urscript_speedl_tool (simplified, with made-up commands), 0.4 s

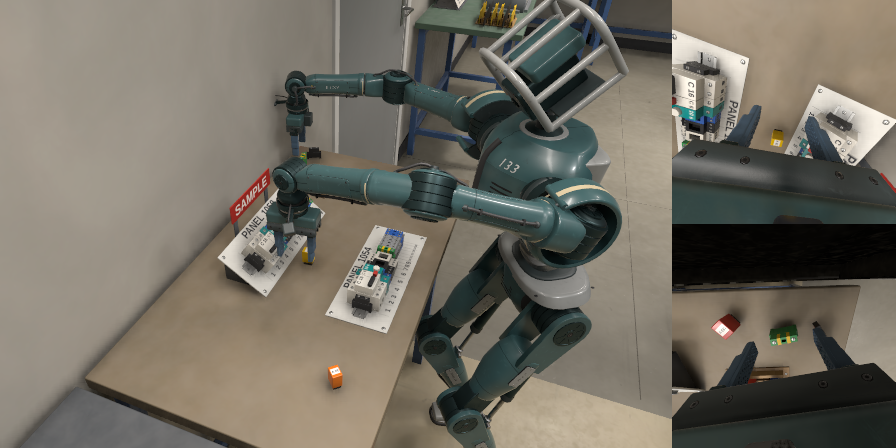R -114 832 1508, 1 100 1, 18 -1 98, 78. L -87 786 920, 0 100 0, -96 0 26, 62. Base. Camera 915, 0 61 79, 100 -1 0

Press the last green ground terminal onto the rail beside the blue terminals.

right: speedl(in_tool([-0.006, -0.005, 0.080, 0.00, 0.00, 0.08]), a=5)
right: rq_move(107)
left: speedl(in_tool([0.000, 0.000, 0.000, 0.00, 0.00, 0.00]), a=5)
left: rq_move(111)
set_base([0.000, 0.000, 0.000])
